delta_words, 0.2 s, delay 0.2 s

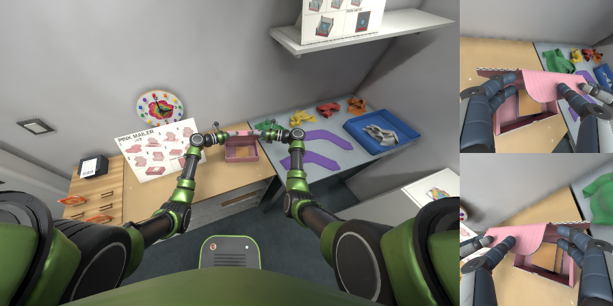R 153 697 600, -54 59 59, 83 49 26, 66, tips 0 -43 146, 12 41 147, -12 40 147. L 4 696 591, 46 59 66, 86 -49 -16, 66, tips 0 42 146, 12 -41 147, -12 -40 147. Base. Camera 1686, 0 83 55, 100 0 0

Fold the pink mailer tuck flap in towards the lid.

R left 2 down 1 away 16 tipnear 1 cw 2 tipleft 1 close 1t500501500i500500500m500500500 L left 3 down 1 away 16 tipnear 1 ccw 1 tipright 1 close 1i500499501m500500500 B500500500
